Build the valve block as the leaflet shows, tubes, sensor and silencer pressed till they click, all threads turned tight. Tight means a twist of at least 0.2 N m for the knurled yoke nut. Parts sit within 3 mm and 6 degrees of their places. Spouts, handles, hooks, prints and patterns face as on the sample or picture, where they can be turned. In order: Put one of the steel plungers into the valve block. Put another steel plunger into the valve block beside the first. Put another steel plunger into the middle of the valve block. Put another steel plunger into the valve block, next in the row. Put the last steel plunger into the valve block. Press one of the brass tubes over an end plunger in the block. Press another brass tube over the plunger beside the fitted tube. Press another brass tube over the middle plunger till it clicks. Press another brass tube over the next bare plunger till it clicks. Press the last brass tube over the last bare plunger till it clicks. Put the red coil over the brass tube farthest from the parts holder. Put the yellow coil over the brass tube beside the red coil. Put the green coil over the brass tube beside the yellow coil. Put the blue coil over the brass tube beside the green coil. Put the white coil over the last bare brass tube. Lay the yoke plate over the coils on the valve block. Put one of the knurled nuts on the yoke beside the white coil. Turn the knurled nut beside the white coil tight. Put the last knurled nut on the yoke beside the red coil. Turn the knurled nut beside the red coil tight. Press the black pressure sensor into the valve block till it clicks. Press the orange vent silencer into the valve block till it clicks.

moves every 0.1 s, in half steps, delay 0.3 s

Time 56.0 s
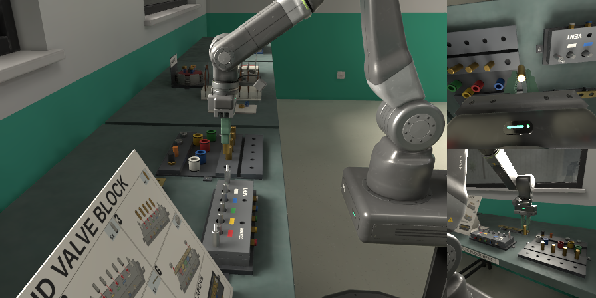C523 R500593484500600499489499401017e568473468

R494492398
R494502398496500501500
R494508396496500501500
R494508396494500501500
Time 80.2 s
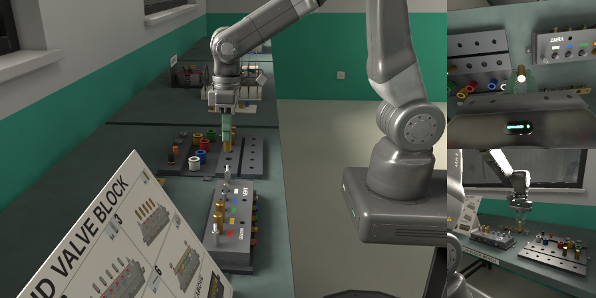C523 R501589477500600496489496401017e571472467

R493510391496500501500
R493518393496500501500
R492526404496500501500
R494532420496500501500
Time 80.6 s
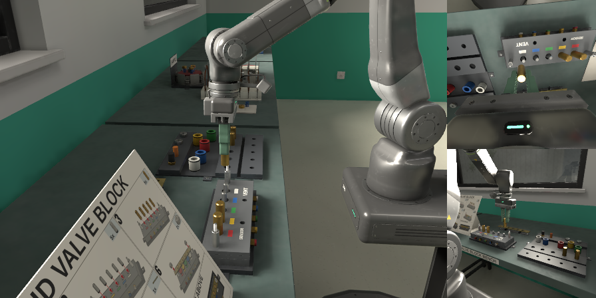C523 R499588452499600493489493401017e573472459

R497534452
R500528482
R500514498
R501504502
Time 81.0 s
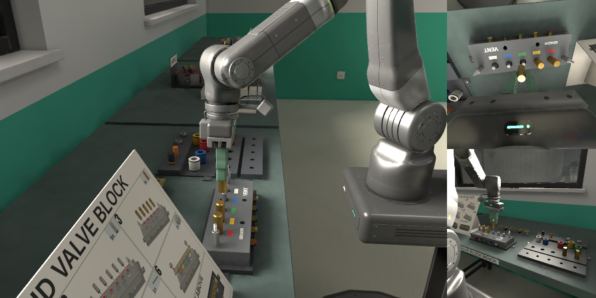C523 R497594433499600491489491401017e568474451

hold
hold
hold
hold
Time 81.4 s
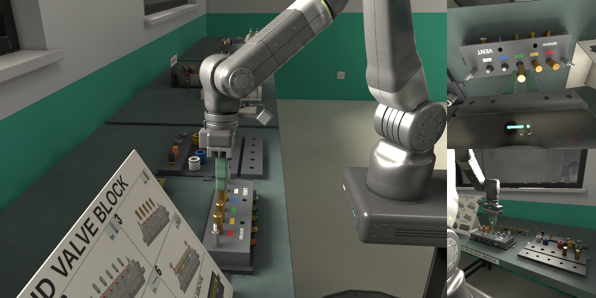C523 R497597431499600490489490401017e566476449

R501498502
R501498504
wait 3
R502510500
R502520500
R502522500
R502520500
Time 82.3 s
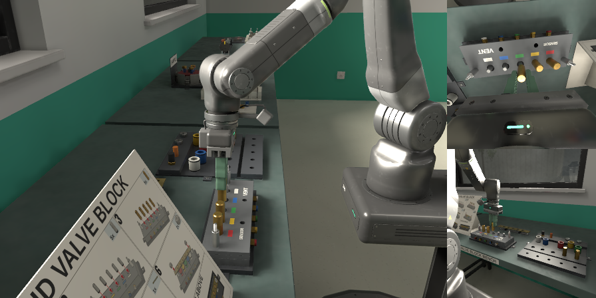C523 R497597432499600490489490401017e566476449

R502514500
R501508502
hold
R503502505
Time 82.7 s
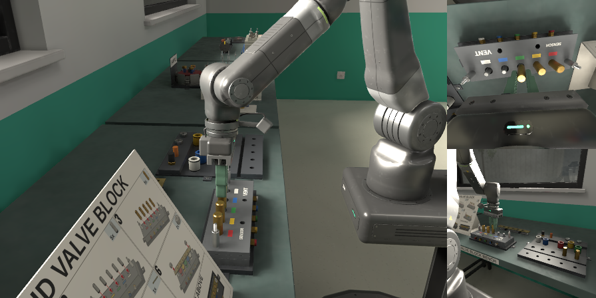C523 R497602432499600490489490401017e563477448

R501504502504498499500
R500504500508500500500
hold
hold
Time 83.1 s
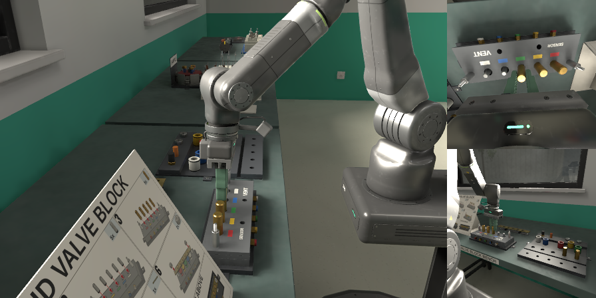C523 R497603432499600490489490401017e562478448

hold
R502502500506500499500
R502504499513500499500
R502510499511498498500
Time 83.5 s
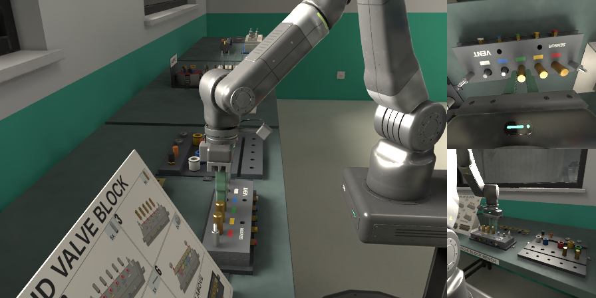C523 R497604432499600494489494401017e561478446

R502514500
R501522502
R501528502
hold
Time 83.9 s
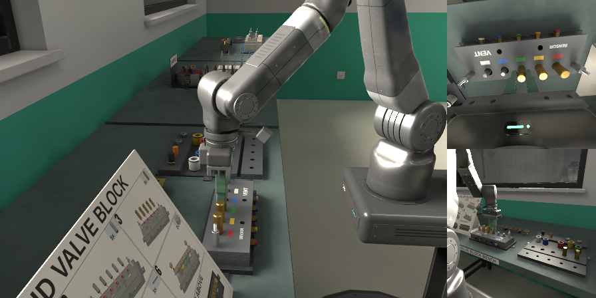C523 R497605431500600500490500401017e560479444

R501526502
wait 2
R501514502
R501504502
R501498502
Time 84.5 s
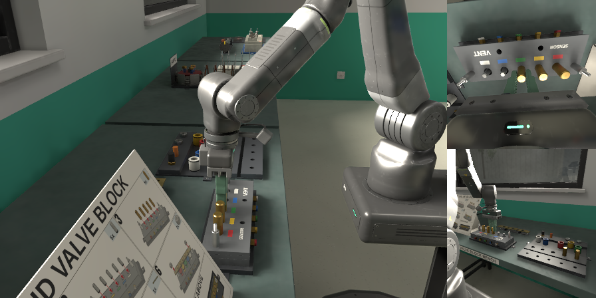C523 R497605431499600500490500401017e560480444

R501496502
R501494502
hold
hold
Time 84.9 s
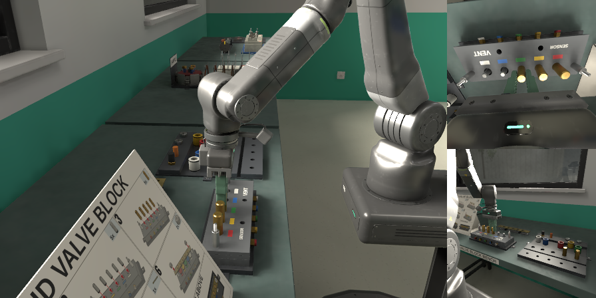C523 R497605431499600500490500401017e560480444

R501494502500502500514
hold
hold
hold
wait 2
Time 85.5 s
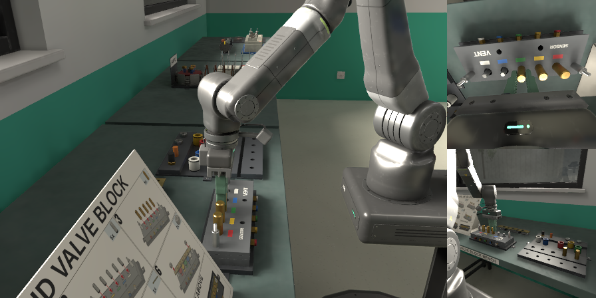C523 R497605431500600500489500401017e560479444

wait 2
R502486500
R502470500
R503442503
R503426513
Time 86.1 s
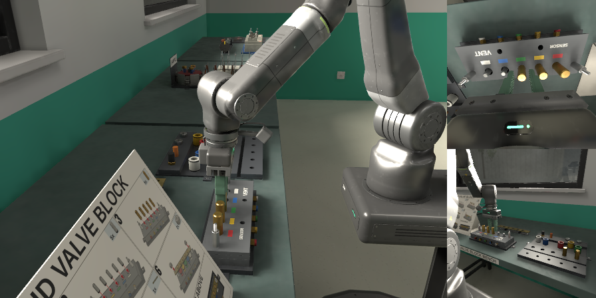C523 R497604432500600500489500401031e561479444

R506442551
R508472588
R510496605
R509508609
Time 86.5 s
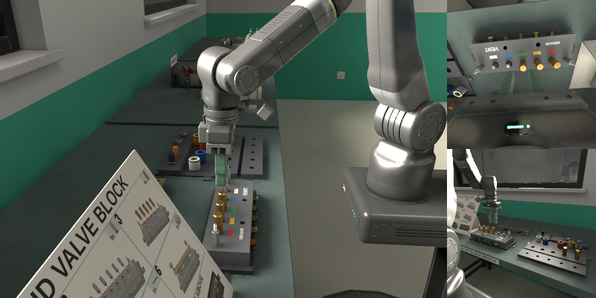C523 R497592434499600500489500401031e567475448

R509512609
R509514609
R509514607
R511514608
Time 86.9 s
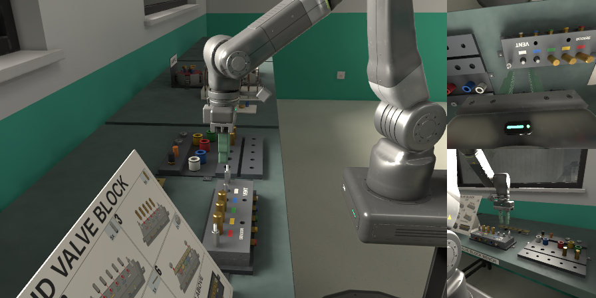C523 R499591457500600500489499401031e570473457

R511514608
R509514609
R507512609
R509512607
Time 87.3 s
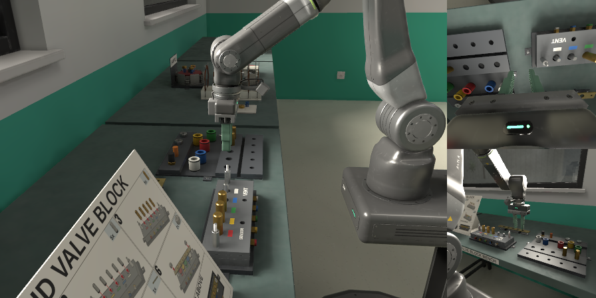C523 R501594481500600499489499401031e569473465

R509514607
R509514607
R509514607
R510512605
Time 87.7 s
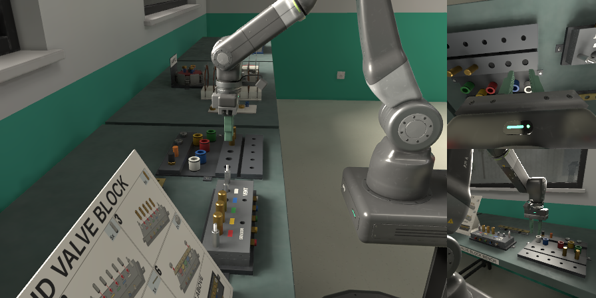C523 R503597505500600499489499401031e565475475

R510514597
R508518586
R504518559
R503514532
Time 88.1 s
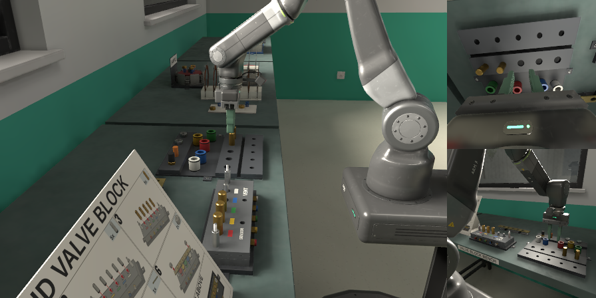C523 R504601528500600499489499401031e560478487

R503506511
hold
hold
R500498498
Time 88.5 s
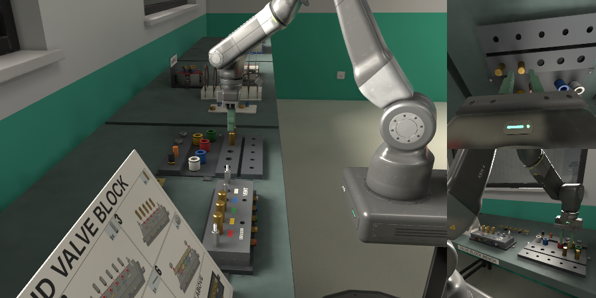C523 R505604540500600499489499401031e557482495

hold
hold
R501498496
R501498494
hold
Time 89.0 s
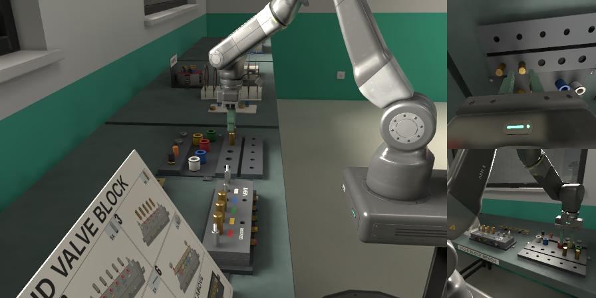C523 R505604540500600500489500401031e556483495

hold
hold
R502506499
R502516499
R502526499
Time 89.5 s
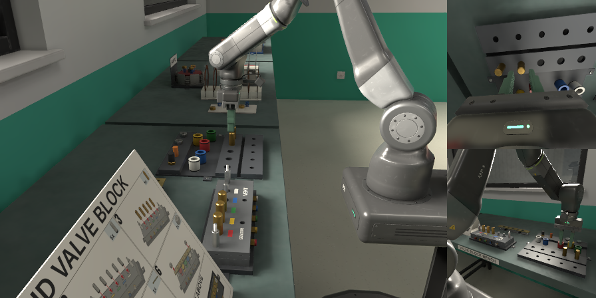C523 R505604540500600500489500401031e556482495

R500530498
R502526499
R502518499500500500469
R502510499
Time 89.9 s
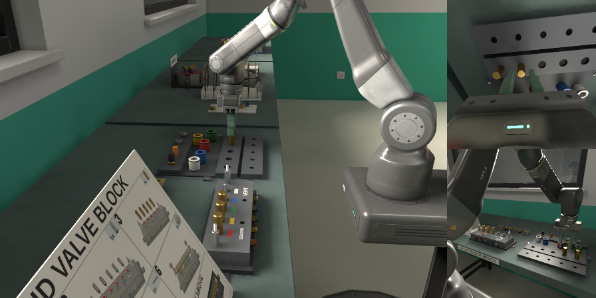C523 R505609540500600500489500401031e555484496

hold
hold
hold
hold
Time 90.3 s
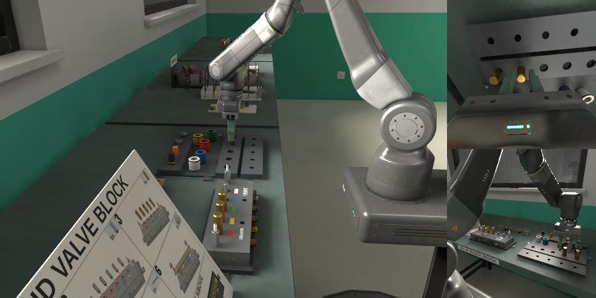C523 R505613540500600500489500401031e552486497

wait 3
R500488498
R500472498
R503448497
R501430488
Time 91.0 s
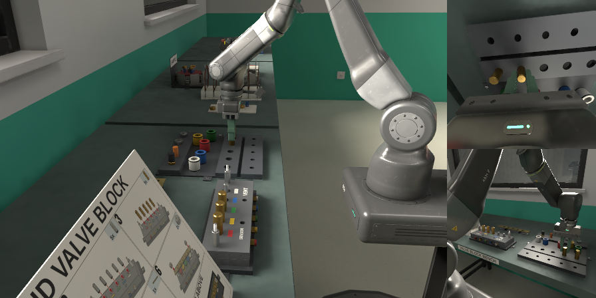C523 R505613540500600500489500401017e552486497

R499436454
R496452421498500500500
R496468404
R495478400496498501500
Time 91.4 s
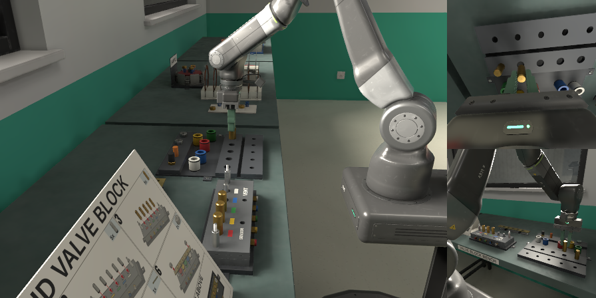C523 R505605539500600500489500401017e558481494

R494482398
R494484398496500501500
R496484398
R496484398496500501500
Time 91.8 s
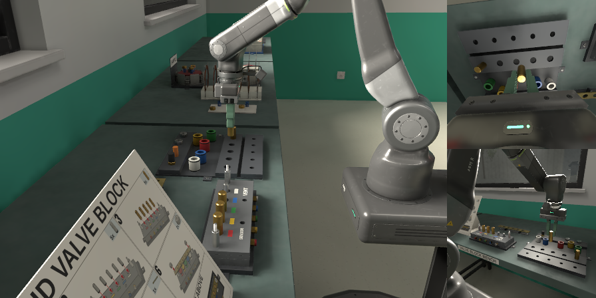C523 R504595519500600498490498401017e564476483

R496484398
R493484400496500499500
R493484400494500499500
R494484398
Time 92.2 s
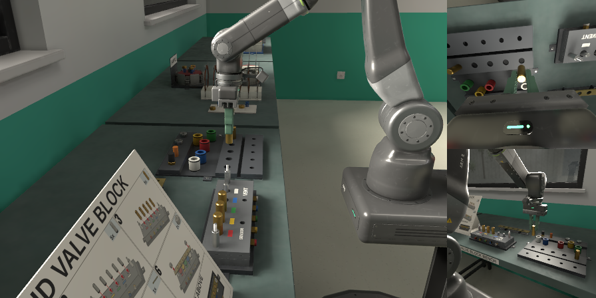C523 R502591496499600496490496401017e569473473

R494486398496500501500
R494492398496500501500
R493502400496500501500
R494516404496500501500
